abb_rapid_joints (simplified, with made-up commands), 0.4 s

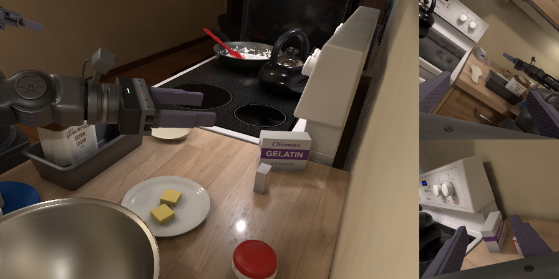R joints 1 -76 -64 138 54 -6 56, 195 -665 174, 72 -67 -17, -69 -72 -10, 62. L joints -92 -51 -93 116 16 68 105, 398 112 205, -8 -99 -7, -91 4 41, 110. Torso joints 539. Camera -248 -904 406, 77 38 -51, 47 -88 4
T_ROB_R: MoveAbsJ [0.5,-76.0,-63.6,137.6,54.1,-6.0,55.6], v10, fine, tool0;
T_ROB_R: g_MoveTo 62.5;
T_ROB_L: MoveAbsJ [-92.4,-51.2,-92.5,116.2,15.9,67.5,105.5], v10, fine, tool0;
T_ROB_L: g_MoveTo 110.0;
Set_torso [539.1];

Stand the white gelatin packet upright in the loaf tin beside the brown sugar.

T_ROB_R: MoveAbsJ [-6.7,-54.1,-60.3,129.6,69.1,-16.6,61.9], v300, fine, tool0;
T_ROB_L: MoveAbsJ [-92.5,-51.2,-92.6,116.2,15.9,67.5,105.4], v10, fine, tool0;
